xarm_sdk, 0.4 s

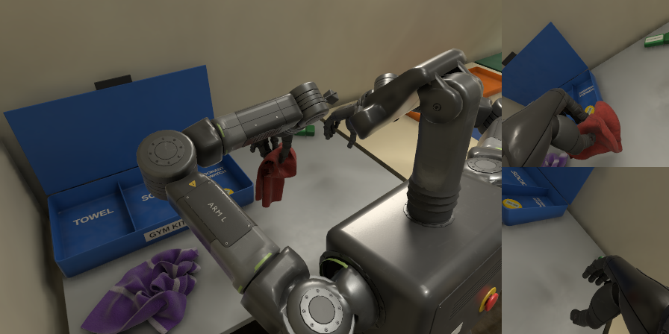R 478 -307 153, 0 0 -100, 98 21 0, 60, tips 15 9 124, 21 84 125, 4 84 125, -13 85 121, -28 86 109. L 456 -37 233, 0 0 -100, -100 -7 0, 9, tips 13 -26 125, 20 -50 126, 5 -51 126, -13 -49 123, -28 -90 109. Base. Camera -94 411 777, 64 -43 -64, -57 -82 -3
right.set_servo_cartesian([478.0, -306.6, 153.0, 179.9, -0.1, 101.9])
right.set_gripper_position(527)
right.move_thumb(14.9, 9.4, 124.4)
right.move_index(21.1, 83.9, 125.4)
right.move_middle(3.9, 83.9, 125.4)
right.move_ring(-12.8, 85.1, 121.4)
right.move_little(-27.9, 86.4, 109.3)
left.set_servo_cartesian([456.3, -36.9, 232.9, 179.8, 0.0, -85.9])
left.set_gripper_position(82)
left.move_thumb(13.5, -26.3, 124.7)
left.move_index(20.4, -50.5, 125.7)
left.move_middle(4.5, -50.6, 125.8)
left.move_ring(-12.7, -48.8, 122.6)
left.move_little(-27.9, -90.2, 108.9)
base.move(0.0, 0.0, 0.0)

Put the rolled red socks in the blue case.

right.set_servo_cartesian([507.2, -316.6, 153.7, 179.1, -0.7, 96.7])
right.set_gripper_position(555)
right.move_thumb(14.8, 6.8, 124.4)
right.move_index(21.1, 86.9, 125.4)
right.move_middle(3.9, 86.9, 125.4)
right.move_ring(-12.8, 87.7, 121.4)
right.move_little(-27.9, 89.4, 108.8)
left.set_servo_cartesian([479.4, -11.7, 233.1, 179.8, 0.1, -86.9])
left.set_gripper_position(0)
left.move_thumb(16.4, -46.1, 119.2)
left.move_index(19.6, -38.2, 120.6)
left.move_middle(4.7, -45.3, 122.7)
left.move_ring(-12.3, -48.0, 121.8)
left.move_little(-27.5, -90.3, 109.0)
base.move(0.0, -0.1, 0.0)
